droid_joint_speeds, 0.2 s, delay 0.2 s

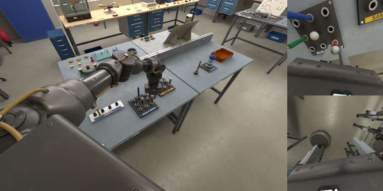R joints -24 120 15 119 -65 18 133, 391 -498 374, 0 0 -100, 0 -100 0, 110. L joints 77 17 -111 42 -64 10 -26, 643 289 99, 0 0 -100, 57 -82 1, 25. Torso joints 934. Base. Head 32 49. Camera 117 41 778, 56 35 -75, 52 -85 0

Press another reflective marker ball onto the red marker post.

[0.00, 0.00, 0.00, 0.00, 0.00, 0.00, 0.00, 0.00, 0.00, -0.04, -0.03, -0.06, -0.01, 0.01, -0.01, 0.68, 0.000, 0.000, 0.000, 0.00, 0.00, 0.00]
